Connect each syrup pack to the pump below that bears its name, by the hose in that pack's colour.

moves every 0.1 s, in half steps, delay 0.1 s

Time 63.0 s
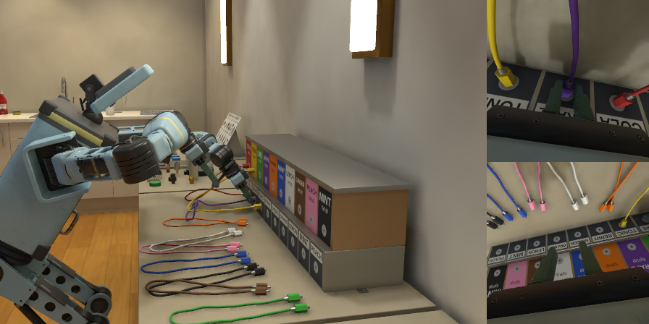C510 R478587630556582512479500598038e434555549 L509629721552585510482500598020e418567760

L494498499
hold
hold
hold
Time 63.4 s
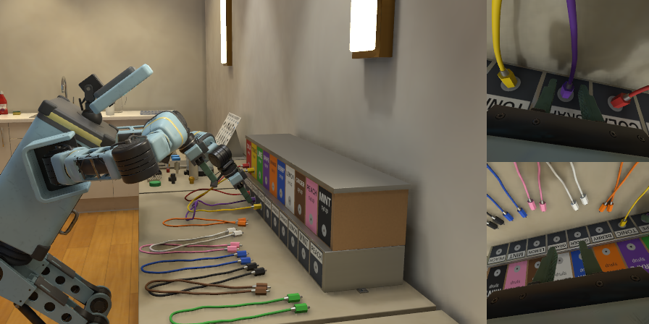C510 R478587630556582512479500598038e434555549 L507629721552585510482500598038e418566760

hold
L486476498499496502500
L472452494501490503500
L465438496498478504500
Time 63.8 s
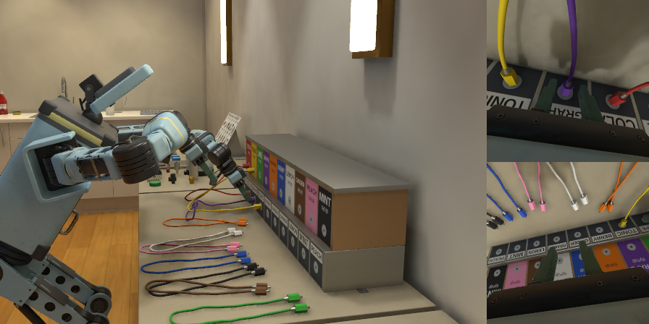C510 R478587631556582512479500598038e434555549 L504624721551585512478499598038e417563762

L462436497498468506500e497454497
L462434501498464506500
L461434505498464506500
L462436512498464506500
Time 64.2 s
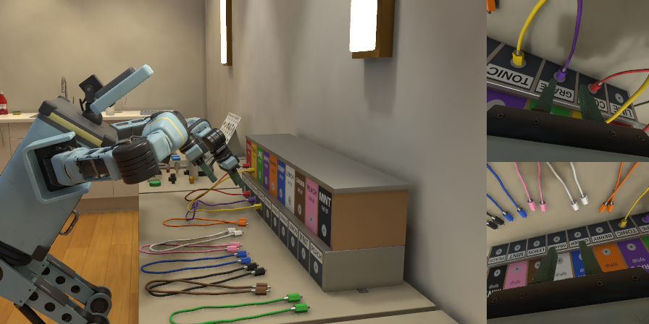C510 R478587630556582512479500598038e434556549 L497611721545587521457500590038e416556761

L461440516498462506500
L455450520498462506500
L446462525498464506500e483468514
L437478530496464505500
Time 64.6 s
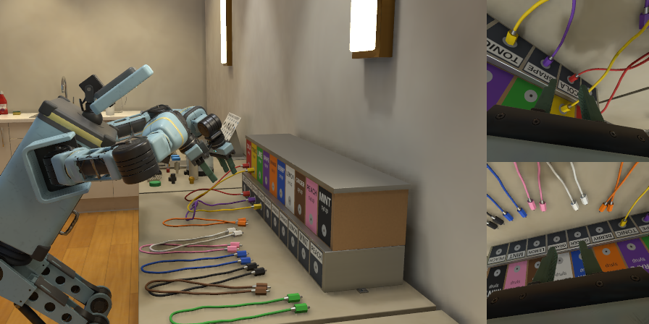C510 R478587630556582512479500598038e434555549 L486598725533589532431500573038e413547763

L434494532497464503500
L435510531497464503500
L435518529496462505500
L435522529496462505500
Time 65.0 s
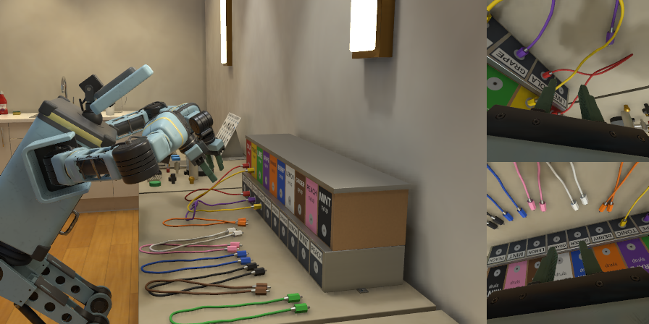C510 R478587630556582512479500598038e434555549 L471599732521591536414500550038e409547770

L435526531497464503500e477506534
L431534533497466503500e473508536
L433540534495470502500e469516541
L447548527497482503500
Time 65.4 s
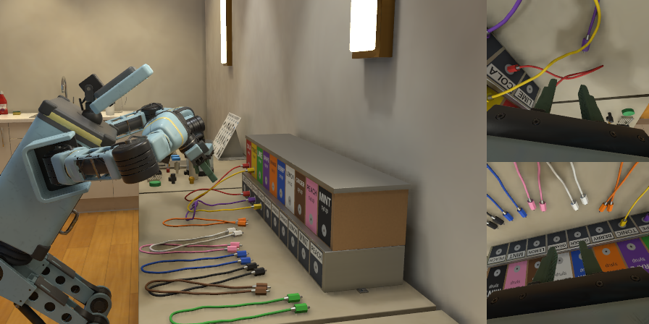C510 R478587630556582512479500598038e434555549 L456607739510592537404500527038e403549779

L467548521
L484530511500498500500
L495510502
hold
